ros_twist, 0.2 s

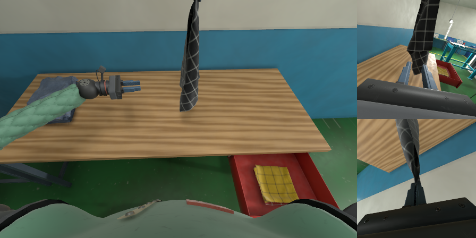R 701 -55 1427, 63 -22 -75, 33 94 0, 2. L 665 192 1101, 23 -97 -11, -97 -23 0, 28. Base. Head 0 54. Camera 135 4 1584, 58 0 -82, 0 -100 0

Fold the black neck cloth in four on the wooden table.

right_twist: {linear: {x: 0.005, y: 0.005, z: -0.002}, angular: {x: 0.04, y: -0.18, z: 0.49}}
right_gripper: {position: 0.000}
left_twist: {linear: {x: -0.022, y: 0.000, z: 0.001}, angular: {x: -0.04, y: -0.01, z: 0.06}}
left_gripper: {position: 0.028}
cmd_vel: {linear: {x: 0.000, y: 0.000}, angular: {z: 0.00}}
head: {pan: 0.00, tilt: 0.00}
